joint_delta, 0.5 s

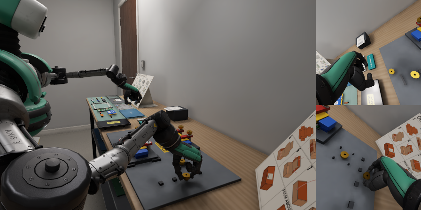R joints 53 62 -57 114 37 -72 61, 523 -253 35, 1 -1 -100, 99 -17 1, 10, tips 15 28 124, 16 64 125, 6 44 71, -10 40 63, -21 39 57. L joints 77 76 -67 116 58 -71 53, 519 318 147, 2 0 -100, -98 -18 -1, 13, tips 17 -28 106, 17 -67 107, 6 -44 74, -10 -40 66, -21 -39 59. Torso joints 251. Base. Camera 212 -714 400, 40 89 -23, 91 -41 1

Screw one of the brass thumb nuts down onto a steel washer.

R577395493555497331553490t501510497i501490498m500500494r500501495l500501496 L502501502501502498499501t500500500i500500500m499500500r500500500l500500500 T498 B500500500
